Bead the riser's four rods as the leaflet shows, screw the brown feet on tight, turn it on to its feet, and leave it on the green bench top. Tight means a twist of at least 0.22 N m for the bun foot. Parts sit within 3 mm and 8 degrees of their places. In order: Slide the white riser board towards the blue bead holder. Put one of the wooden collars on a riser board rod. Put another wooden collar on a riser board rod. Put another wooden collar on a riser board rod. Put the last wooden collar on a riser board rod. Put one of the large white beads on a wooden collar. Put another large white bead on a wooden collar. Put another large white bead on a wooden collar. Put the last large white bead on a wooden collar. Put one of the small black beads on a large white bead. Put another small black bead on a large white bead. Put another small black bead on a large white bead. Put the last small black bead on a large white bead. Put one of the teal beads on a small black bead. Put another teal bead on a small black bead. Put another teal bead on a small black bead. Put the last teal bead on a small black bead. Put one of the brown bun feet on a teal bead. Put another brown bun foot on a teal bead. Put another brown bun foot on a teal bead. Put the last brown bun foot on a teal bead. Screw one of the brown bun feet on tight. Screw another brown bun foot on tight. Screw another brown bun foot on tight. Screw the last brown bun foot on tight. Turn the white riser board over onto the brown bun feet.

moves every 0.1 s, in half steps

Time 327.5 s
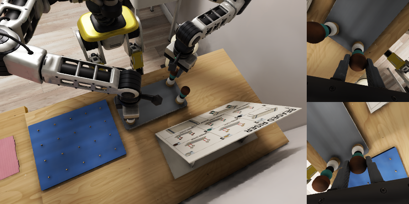C566 R492659306500600500503500400035e422588313 L535659353500600500431500572034e586607404

R500500500502610500500e505486503 L498500500500610500500
R500500500502610500500 L498500500500610500500
R500500500500612500500 L498500500500612500500e498492498
R500500500500612500500 L498500500500612500500
R500500500502610500500 L498500500500610500500
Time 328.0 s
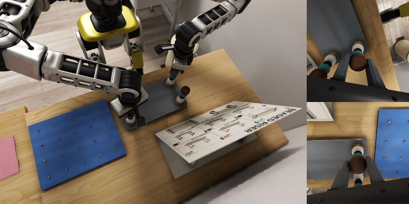C566 R492660306500600500415500448035e423584314 L535659353500600500529500596034e586606404

R500500500500610500500 L498500500502610500500
R500500500500610500500 L498500500502610500500
R500500500500610500500e505484505 L500500500500610500500
R500500500500610500500 L500500500500612500500
R500500500500610500500 L500500502500612500500e498490498
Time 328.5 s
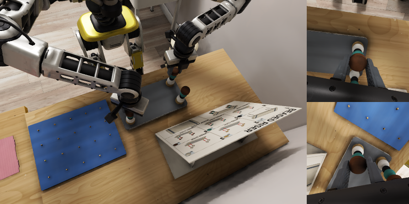C566 R492660306500600500412500548035e424581315 L535659353500600500597500523034e586606404

R500500500500610500500 L500500502500610500500
R500500500500604500500 L500500500500604500500
R500500500500592500500e509478508 L500500500500590500500
R500500500500556500500 L500500500500554500500
hold
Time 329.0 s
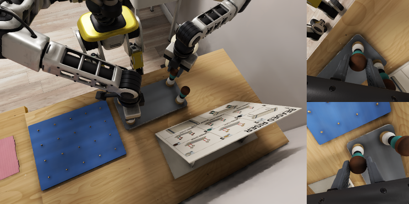C566 R492660306500600500478500597035e426577316 L535659353500600500582500443034e586605404

L500500500500504500500
hold
hold
R502500500500500500514 L500500500500498500514
hold
